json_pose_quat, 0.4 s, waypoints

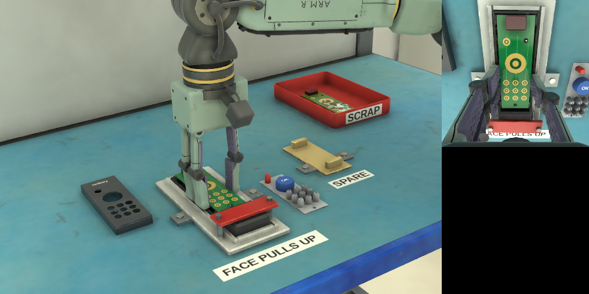R 684 227 914, 0 0 -100, -7 -100 0, 41. Camera 65 623 1319, 75 -50 -43, -57 -82 -5
{"arm": {"position": [0.684, 0.227, 0.914], "rotation": [0.001, -0.999, 0.035, 0.001], "gripper": 0.041}}

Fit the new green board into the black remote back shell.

{"arm": {"position": [0.684, 0.227, 0.913], "gripper": 0.056}}
